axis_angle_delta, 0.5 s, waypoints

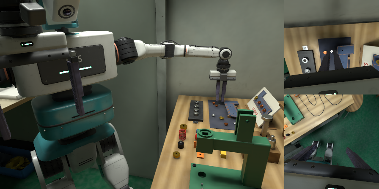R 349 -133 306, 0 0 -100, 0 -100 0, 128. L 180 758 39, 0 0 -100, 73 68 0, 16. Base. Camera 745 -165 485, -77 53 -37, 58 81 -5

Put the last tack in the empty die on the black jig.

right position: 0.0 0.0 0.0
left position: -0.1 0.1 -2.0; rotation: -0.96 0.11 -0.26 0.1
base: 0.0 0.0 0.0
